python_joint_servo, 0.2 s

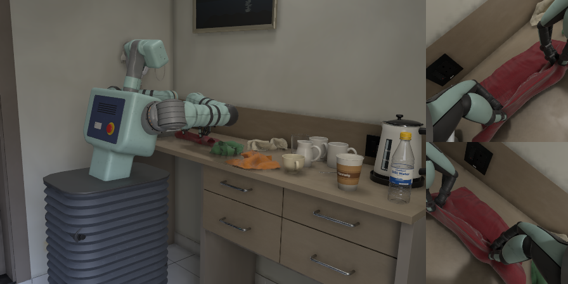R joints 97 24 -65 87 88 -105 123, 558 90 886, -12 19 -97, 99 -8 -14, 0, tips 12 37 105, 17 48 106, 3 49 104. L joints 82 78 -63 108 97 -73 74, 571 231 881, -15 -16 -97, -99 8 14, 0, tips 11 -31 105, 14 -42 105, 4 -40 106. Torso joints 146. Base. Camera -797 -1386 1259, 68 70 -20, 72 -70 2
right.servo_j([1.701, 0.413, -1.128, 1.524, 1.538, -1.837, 2.147])
right.gripper.move(0.000)
right.move_thumb(0.012, 0.037, 0.105)
right.move_index(0.017, 0.048, 0.106)
right.move_middle(0.003, 0.049, 0.104)
left.servo_j([1.436, 1.354, -1.102, 1.886, 1.691, -1.269, 1.284])
left.gripper.move(0.000)
left.move_thumb(0.011, -0.031, 0.105)
left.move_index(0.014, -0.042, 0.105)
left.move_middle(0.004, -0.040, 0.106)
torso.move(0.146)
base.move(0.000, 0.000, 0.000)

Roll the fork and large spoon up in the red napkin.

right.servo_j([1.708, 0.394, -1.096, 1.416, 1.646, -1.837, 2.065])
right.move_thumb(0.014, 0.054, 0.098)
right.move_index(0.017, 0.036, 0.101)
right.move_middle(0.003, 0.047, 0.103)
left.servo_j([1.487, 1.300, -1.130, 1.780, 1.835, -1.375, 1.254])
left.move_thumb(0.015, -0.053, 0.097)
left.move_index(0.016, -0.030, 0.099)
left.move_middle(0.004, -0.032, 0.102)
